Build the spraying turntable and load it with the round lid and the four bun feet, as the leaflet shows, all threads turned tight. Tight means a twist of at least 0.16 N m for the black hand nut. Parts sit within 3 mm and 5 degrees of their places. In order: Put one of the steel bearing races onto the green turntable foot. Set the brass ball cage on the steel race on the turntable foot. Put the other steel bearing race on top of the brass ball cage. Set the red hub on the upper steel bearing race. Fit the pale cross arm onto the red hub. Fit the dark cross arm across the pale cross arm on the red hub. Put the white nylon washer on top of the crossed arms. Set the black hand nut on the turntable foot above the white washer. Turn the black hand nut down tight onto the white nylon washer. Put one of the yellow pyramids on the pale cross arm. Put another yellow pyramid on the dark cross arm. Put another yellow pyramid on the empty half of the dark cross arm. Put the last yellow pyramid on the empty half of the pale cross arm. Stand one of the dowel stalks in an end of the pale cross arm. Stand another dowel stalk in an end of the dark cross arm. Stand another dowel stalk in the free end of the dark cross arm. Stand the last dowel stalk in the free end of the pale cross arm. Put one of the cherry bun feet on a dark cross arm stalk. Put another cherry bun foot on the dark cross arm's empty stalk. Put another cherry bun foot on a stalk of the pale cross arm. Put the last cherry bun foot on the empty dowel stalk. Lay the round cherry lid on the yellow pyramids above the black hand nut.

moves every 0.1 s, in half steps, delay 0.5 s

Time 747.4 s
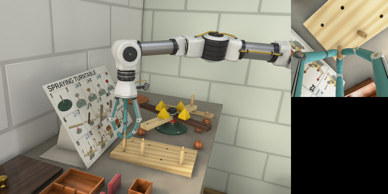C517 R488592440500600500506500400009t500489699i510506699m491505699e568516481

R530484637e538484602
R530488637
R530490637
R530492637
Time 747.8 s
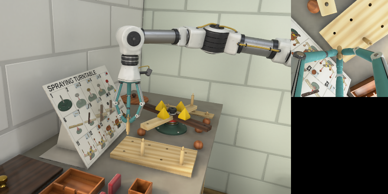C517 R490583455500600500506500400009t500489699i510506699m491505699e571510495

R528492637
R528492637
R528490637
R528490637
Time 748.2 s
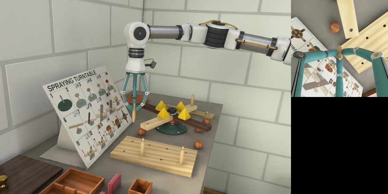C517 R495581477500600500506500400009t500489699i510506699m491505699e578507512

R528490637
R528492630
R527492620
R522494598i489495496m509493496
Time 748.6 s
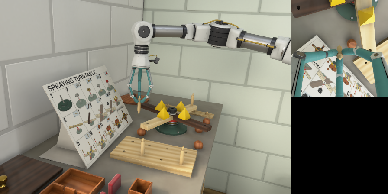C517 R499580500500600499506499400009t500489699i510506699m491505699e585507524

R517494573
R510496544
hold
R503496505502500501500
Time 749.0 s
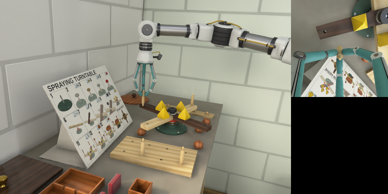C517 R503579521500600499506499400009t500489699i510506699m491505699e592507533

R502496499
hold
hold
R501500496
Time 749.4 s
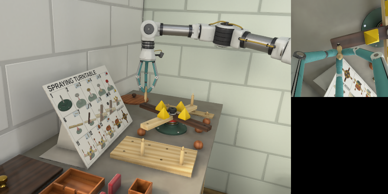C517 R505579531500600499506499400009t500489699i510506699m491505699e595508536

R502502494
R502508494
R502514494
R501518496
R502520499
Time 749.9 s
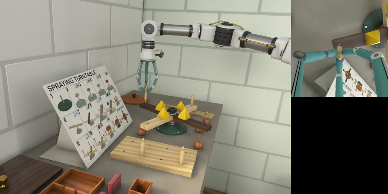C517 R505578531500600500506500400009t500489699i510506699m491505699e595508536

R502518499
R502516499
R501514496
R501512496
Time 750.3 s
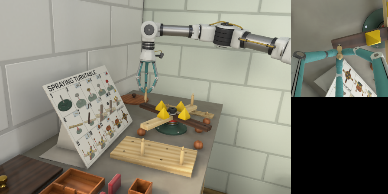C517 R505580531500600500506500400009t500489699i510506699m491505699e595508536

R501508496t500506498i490495496m510494495
hold
hold
hold
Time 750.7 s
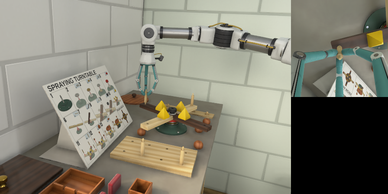C517 R505584531500600500506500400009t500489699i510506699m491505699e595510536

hold
hold
hold
R504496495
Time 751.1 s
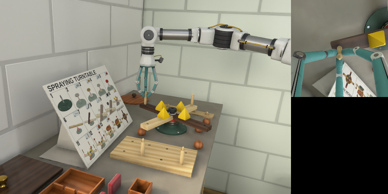C517 R505585531500600500506500400009t500489699i510506699m491505699e595511537

hold
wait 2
Rt500505498i493496497m508496497
Rt500502499i498499499m503499499
Rt500499500i501500500m499500500
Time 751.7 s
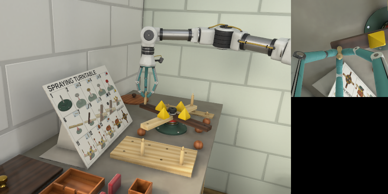C517 R505585531500600500506500400009t500489699i510506699m491505699e595511537

Ri501501500m499500500
Rt500498500i501501500m498501500
Rt500497500i502501500m498501500
Rt500495500i504502500m495503500
hold
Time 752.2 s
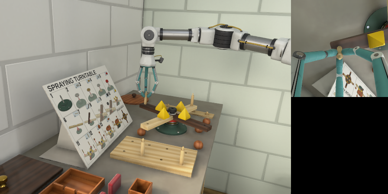C517 R505585531500600500506500400010t500488699i511506699m491505699e595511537

Ri502502500m496502500
Rt500499500i501501500
Rm499501500
hold
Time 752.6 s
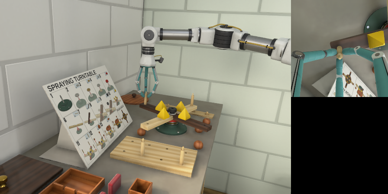C517 R505585531500600500506500400016t500485699i513507699m488506699e595511537

hold
R501476498
R502456494
R506432479
R514424456
R524446422
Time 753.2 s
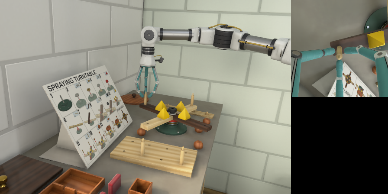C517 R505585531500600500506500400024t500482699i516509699m484509699e595511537

R533476391
R541502370e507490504
R543514361e501490498
R544516359
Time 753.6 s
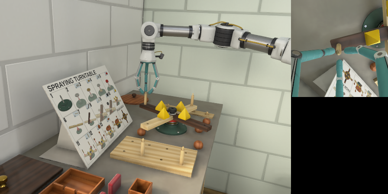C517 R506577528500600500506500400024t500482699i516509699m484509699e595507536

R545518357
R545518357
R545518357
R545518357
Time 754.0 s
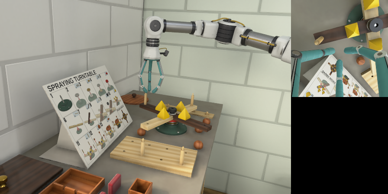C517 R511575511499600501506501400024t500482699i516509699m484509699e597503537

R545518357
R545518357
R545518357
R545518357
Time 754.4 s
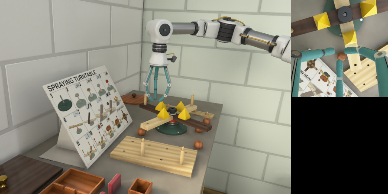C517 R518578488500600501506501400024t500482699i516509699m484509699e594502534

R545518357
R545520357
R544520359
R542518364
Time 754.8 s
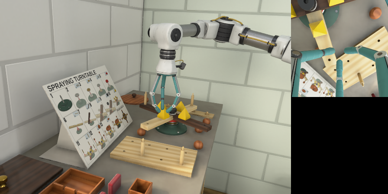C517 R524581466500600501506501400024t500482699i516509699m484509699e588502527

R538516373
R534512395
R527510418
R517506449
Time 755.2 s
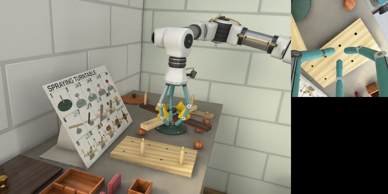C517 R531585443500600501506501400024t500482699i516509699m484509699e581503516

hold
hold
hold
hold
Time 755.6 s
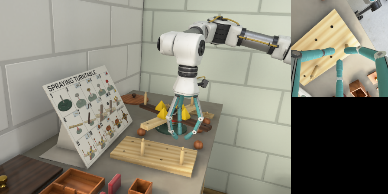C517 R536587425500600501506501400024t500482699i516509699m484509699e576503504

R502510499
R501524498e498510499
R501540498e496518499
R501548496e495522496
R503550497
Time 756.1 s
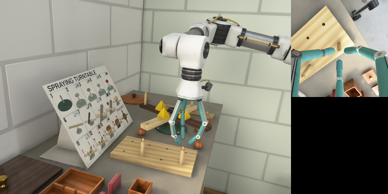C517 R537588422500600500506500400024t500482699i516509699m484509699e575503502

R501542498
R502526499
R502514499
hold
